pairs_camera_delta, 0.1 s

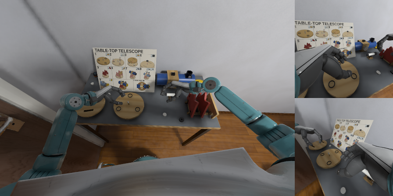R 101 -6 581, -63 67 41, -46 -74 49, 37, tips 15 21 124, 24 73 125, 6 73 125. L -142 4 576, 71 42 57, -5 83 -56, 37, tips 15 -21 124, 24 -72 125, 7 -73 125. Base. Camera 654, 0 -56 -83

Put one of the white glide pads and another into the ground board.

R: position x=+0 y=+0 z=+1 rotation rx=-0.1 ry=+0.0 rz=+0.0 grip=-1 thumb thumb_x=+0 thumb_y=+0 thumb_z=+0 index index_x=+0 index_y=-1 index_z=+0 middle middle_x=+0 middle_y=-1 middle_z=+0 | L: position x=+0 y=+0 z=+0 grip=+1 thumb thumb_x=+0 thumb_y=+0 thumb_z=+0 index index_x=+0 index_y=+1 index_z=+0 middle middle_x=+0 middle_y=+1 middle_z=+0 | base forward=+17 left=+13 turn_left=-5.5
